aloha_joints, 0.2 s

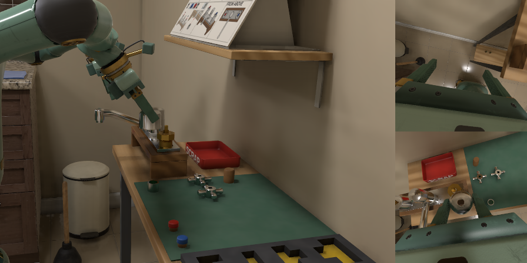R joints 129 46 -110 132 -140 89 64, 508 -171 153, 58 0 -82, 1 -100 0, 52. L joints 72 68 -48 129 113 -117 -87, 473 309 120, 34 0 -94, 0 -100 0, 110. Torso joints 228. Base. Camera 298 -1183 385, 30 92 -25, 95 -30 4
[1.261, 1.192, -0.834, 2.257, 1.967, -2.050, -1.521, 1.00, 2.248, 0.805, -1.915, 2.305, -2.437, 1.561, 1.109, 0.47, 0.228, 0.000, 0.000, 0.000]

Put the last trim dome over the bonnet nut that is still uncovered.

[1.262, 1.192, -0.834, 2.257, 1.967, -2.051, -1.520, 1.00, 2.244, 0.741, -1.892, 2.292, -2.434, 1.588, 1.143, 0.38, 0.228, 0.000, 0.000, 0.000]
